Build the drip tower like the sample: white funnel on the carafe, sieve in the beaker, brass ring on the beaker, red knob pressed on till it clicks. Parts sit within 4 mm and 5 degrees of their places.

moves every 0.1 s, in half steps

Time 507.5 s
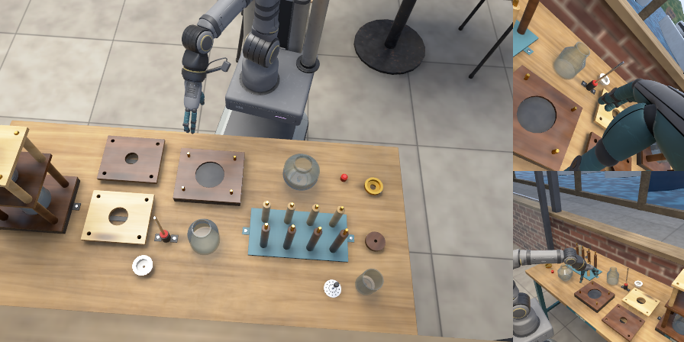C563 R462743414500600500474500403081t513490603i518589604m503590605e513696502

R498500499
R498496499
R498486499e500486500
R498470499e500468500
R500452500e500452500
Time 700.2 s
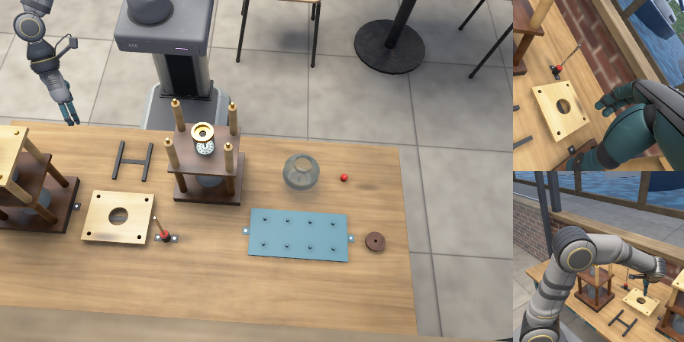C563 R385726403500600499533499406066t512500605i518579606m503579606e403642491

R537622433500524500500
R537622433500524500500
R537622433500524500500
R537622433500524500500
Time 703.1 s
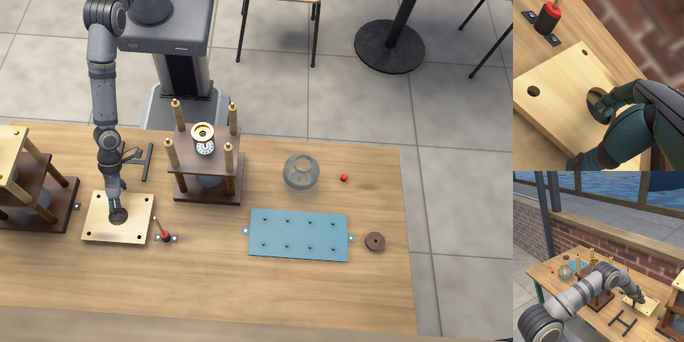C563 R403793369500600499494499400066t512500605i518579606m503579606e408690450

hold
hold
hold
hold
Rt500503500i500497500m500495500
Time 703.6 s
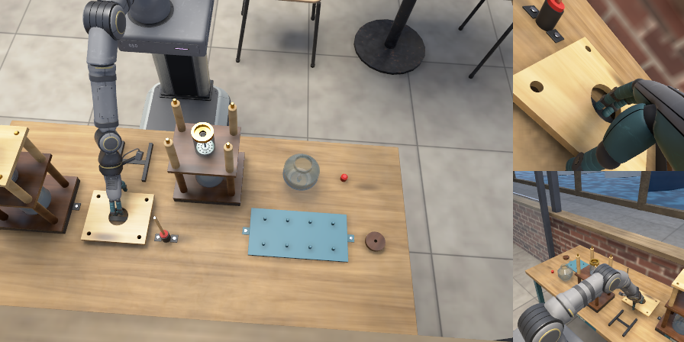C563 R403795369500600499494499400066t512500605i518579606m503579606e407692450

hold
Rm500495500
Rt500503500i500497500m500495500
Rm500495500
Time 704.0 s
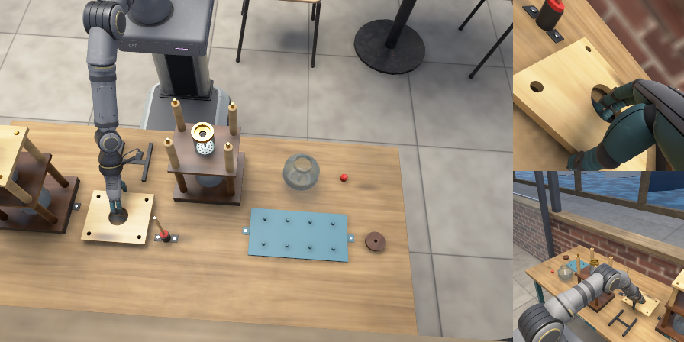C563 R403795369500600499494499400057t513504605i518575606m503572606e407692450

Rt500503500m500495500
Rt500503500i500497500m500495500
Rt500500499m500495500
Rt500498500m500494500
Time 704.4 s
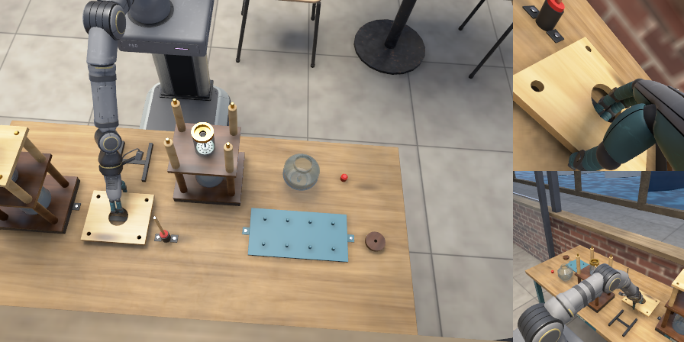C563 R403795369500600499494499400052t513505604i518572606m503566606e407692450

Ri500497500m500499500
hold
Ri500497500
Rt500499500i500497500
Ri500496500
Ri500495500
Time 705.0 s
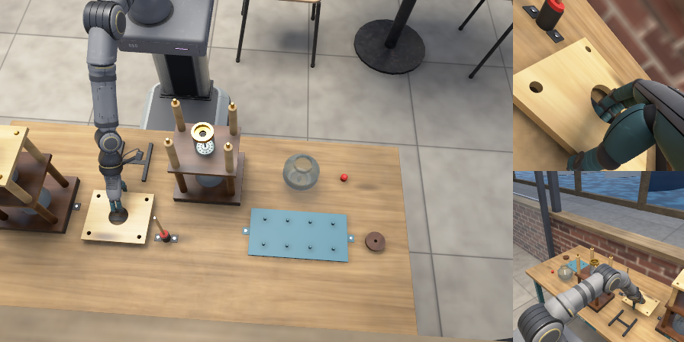C563 R403795369500600499494499400052t512502605i518567606m503566606e407692450

Ri500494500
Rt500499500i500494500
Rt501505500i500495499m500497499
Rt501522499i500487497m500492498
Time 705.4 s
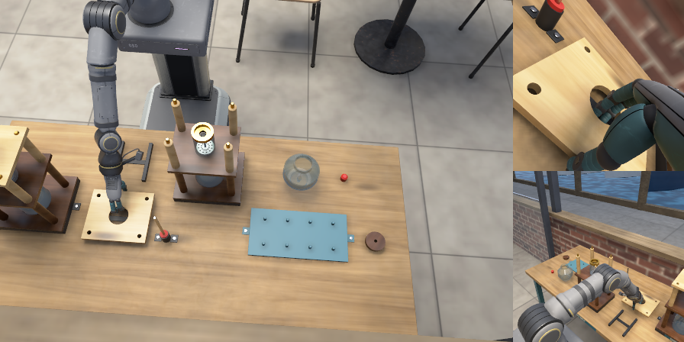C563 R403795369500600499494499400049t512502605i518562606m503565605e407692450

Rt502536494i500479493m500488496
Rt503539492i499476492m500489497
Rt503540491i499474491m501487497
R499490502
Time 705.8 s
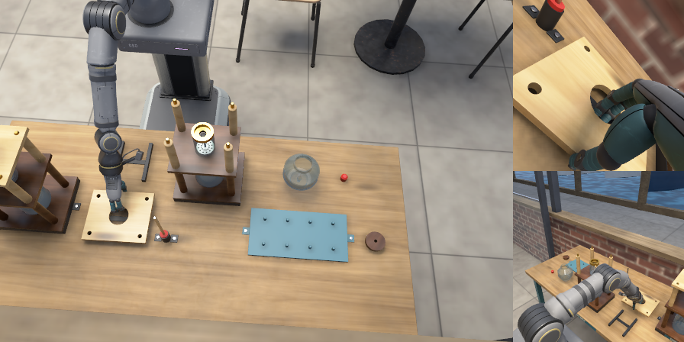C563 R403795369500600499494499400044t512505605i518561605m503562605e407692450

R500478500m501487496
R500462500
R500450500
R501434498
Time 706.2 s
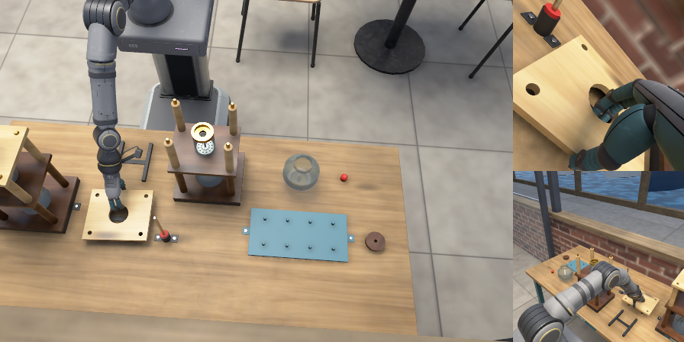C563 R403790369500600499494499400044t512505605i520561606m504562605e408688451

R502416497
R510396493
R516378489t505539491
R524368485e579434524
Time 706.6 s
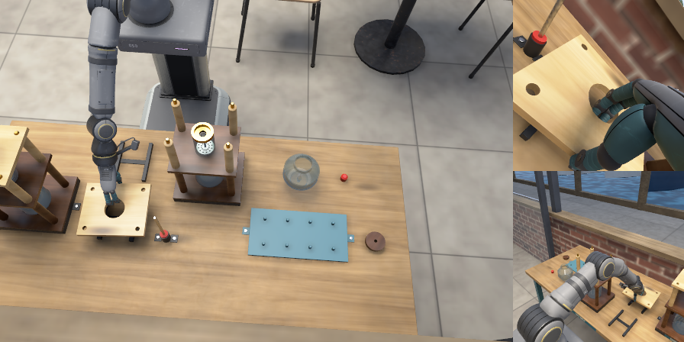C563 R404776368500600499494499400044t512505605i520561606m504562605e414678453

R530362483e581442528
R539360481e576450529
R546362479e564458531
R553364479e557464530
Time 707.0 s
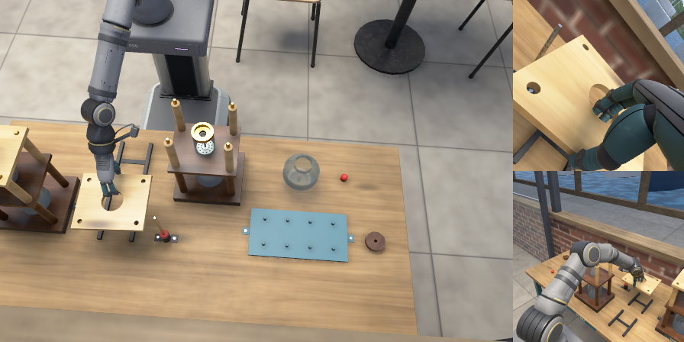C563 R410754365500600499494500400044t513505605i520561606m504562605e427669458

R558368479
R565372483502500501500t505539491
R570376487
R576378495
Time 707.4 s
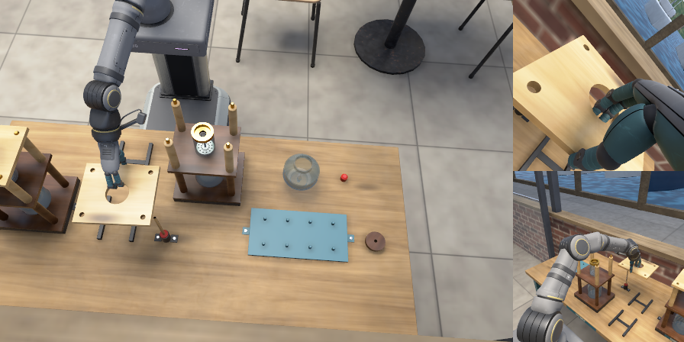C563 R420733362500600500494500400044t514505605i520561606m504562605e434665462

R582382504
R586388519
R591396533
R593408552
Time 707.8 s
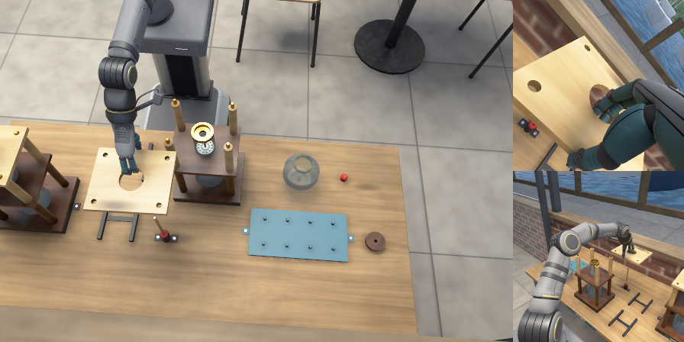C563 R434715364500600500494500400044t514505605i520561606m504562605e440660468

R597420567
R595438583
R593456597e538454593
R588476606
